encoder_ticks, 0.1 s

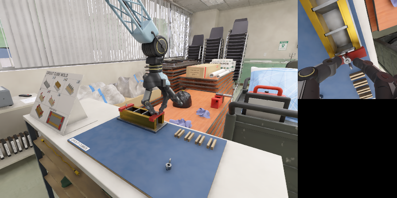R joints -16 45 -14 92 13 42 10, 793 80 968, 4 -1 -100, 97 -23 4, 24, tips 0 -25 176, 30 125 157, 0 23 178, -30 119 162. Torso joints 581. Camera 338 -356 1220, 65 70 -31, 73 -68 -2
1868,2558,1894,3099,2198,2527,2160,24,0,-25,176,30,125,157,0,23,178,-30,119,162,581

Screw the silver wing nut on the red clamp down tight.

1864,2560,1890,3099,2202,2527,2175,19,0,-22,175,30,123,158,0,17,176,-30,124,158,581
